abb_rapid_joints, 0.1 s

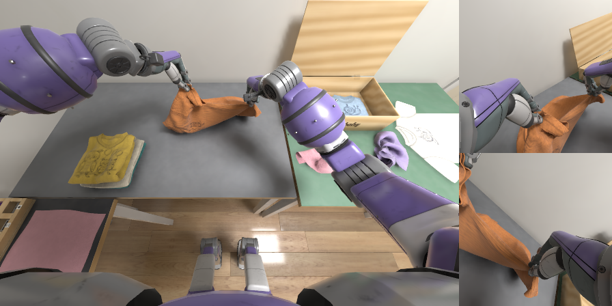R joints 54 23 -38 101 19 -73 29, 568 -81 150, 13 3 -99, 97 22 14, 0, tips 16 39 125, 22 52 126, 5 50 125, -13 47 121. L joints 90 57 -76 111 55 -50 56, 544 135 243, 8 -30 -95, -98 17 -13, 0, tips 15 -38 125, 21 -51 126, 6 -48 126, -12 -47 122. Torso joints 480. Base. Head 0 62. Camera 125 0 571, 47 0 -88, 0 -100 0
T_ROB_R: MoveAbsJ [53.9,23.2,-38.3,100.9,18.9,-72.9,29.1], vmax, fine, tool0;
T_ROB_R: g_MoveTo 0.0;
T_ROB_R: Set_thumb [15.6,39.2,125.5];
T_ROB_R: Set_index [22.3,51.6,126.1];
T_ROB_R: Set_middle [4.6,49.9,124.9];
T_ROB_R: Set_ring [-12.8,47.3,121.5];
T_ROB_L: MoveAbsJ [89.6,56.6,-75.8,111.0,54.6,-49.5,56.1], vmax, fine, tool0;
T_ROB_L: g_MoveTo 0.0;
T_ROB_L: Set_thumb [15.5,-38.2,125.1];
T_ROB_L: Set_index [20.9,-51.1,125.9];
T_ROB_L: Set_middle [6.1,-48.5,126.3];
T_ROB_L: Set_ring [-12.3,-46.7,121.9];
Set_torso [480.2];
Set_base [0.0,0.0,0.0];
Set_head [0.0,62.0];

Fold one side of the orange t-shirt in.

T_ROB_R: MoveAbsJ [56.0,23.3,-36.9,102.3,19.5,-74.5,29.0], vmax, fine, tool0;
T_ROB_R: Set_thumb [19.7,75.4,106.8];
T_ROB_R: Set_index [18.3,29.4,115.3];
T_ROB_R: Set_middle [4.9,41.0,119.7];
T_ROB_L: MoveAbsJ [91.4,56.6,-73.9,109.3,57.4,-49.0,54.1], vmax, fine, tool0;
T_ROB_L: g_MoveTo 0.5;
T_ROB_L: Set_thumb [19.7,-73.7,107.2];
T_ROB_L: Set_index [19.0,-28.7,114.7];
T_ROB_L: Set_middle [4.9,-37.4,120.0];
T_ROB_L: Set_ring [-12.2,-46.4,121.1];
Set_base [0.0,0.1,0.0];
